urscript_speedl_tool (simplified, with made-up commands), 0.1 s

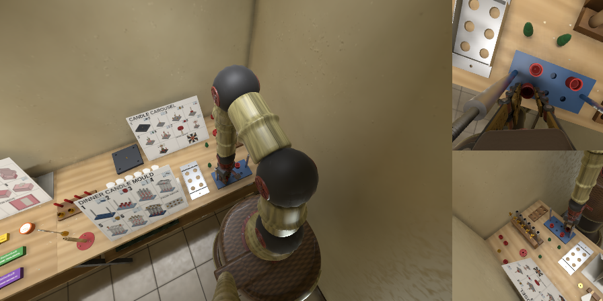R 1 989 388, 0 100 0, 67 0 74, 30. Base. Camera 1853, 0 87 50, 100 0 0

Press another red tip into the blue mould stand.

speedl(in_tool([-0.002, 0.004, 0.002, 0.00, 0.00, 0.00]), a=5)
rq_move(224)
set_base([0.000, 0.000, 0.00])
